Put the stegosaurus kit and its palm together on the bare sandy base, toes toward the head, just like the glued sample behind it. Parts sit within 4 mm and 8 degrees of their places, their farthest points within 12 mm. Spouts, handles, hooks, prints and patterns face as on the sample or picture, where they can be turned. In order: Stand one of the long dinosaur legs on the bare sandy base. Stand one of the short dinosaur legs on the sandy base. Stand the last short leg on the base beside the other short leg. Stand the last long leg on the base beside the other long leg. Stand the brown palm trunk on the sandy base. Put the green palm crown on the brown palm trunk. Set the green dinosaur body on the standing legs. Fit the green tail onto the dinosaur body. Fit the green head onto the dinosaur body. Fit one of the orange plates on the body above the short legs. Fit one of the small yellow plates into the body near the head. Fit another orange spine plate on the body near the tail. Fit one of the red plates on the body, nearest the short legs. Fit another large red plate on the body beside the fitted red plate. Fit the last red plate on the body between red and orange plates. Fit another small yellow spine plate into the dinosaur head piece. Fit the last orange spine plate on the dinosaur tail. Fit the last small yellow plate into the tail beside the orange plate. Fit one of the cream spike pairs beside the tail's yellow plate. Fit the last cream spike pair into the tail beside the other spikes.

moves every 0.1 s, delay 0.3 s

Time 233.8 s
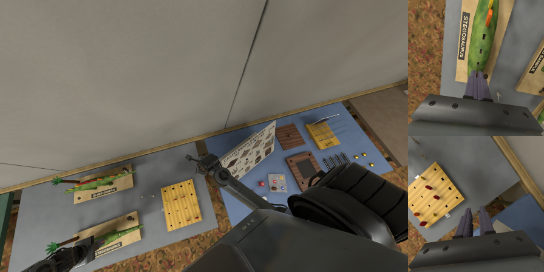C568 R486704278471596505518500598018e572646218 L367711183498600500465500594003e389586138

L501502500
L501503500
L501503500
L501503500
L501503499
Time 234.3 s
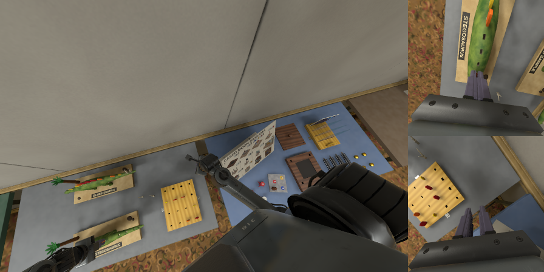C568 R486704278471596505518500598018e572646218 L367711183498600500465500594003e389586139

L502504499
L502505499
L502505499499500499500
hold
hold
